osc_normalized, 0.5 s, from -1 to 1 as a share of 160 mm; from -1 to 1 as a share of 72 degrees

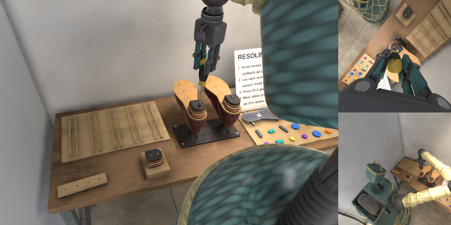R 593 -207 393, 0 -1 -100, 94 33 0, 30. Base. Camera 2 204 822, 66 -32 -67, -41 -91 3

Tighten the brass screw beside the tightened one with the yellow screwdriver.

[0.002, 0.008, 0.060, -0.004, -0.003, 0.391, 1.00, 0.000, 0.000, 0.000]
